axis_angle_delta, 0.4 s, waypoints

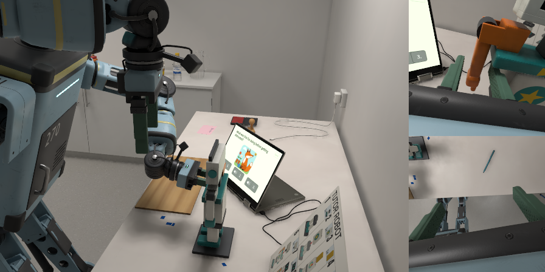R 408 -346 491, 0 0 -100, 0 -100 0, 110. L 553 67 160, 97 -17 -17, -18 -98 0, 41. Base. Camera 519 -991 757, -1 92 -39, 100 2 1

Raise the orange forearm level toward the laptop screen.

left position: 0.2 0.0 0.0; rotation: 0.20 -0.98 0.00 0.5; gripper: 0.1
base: 0.0 0.0 0.0
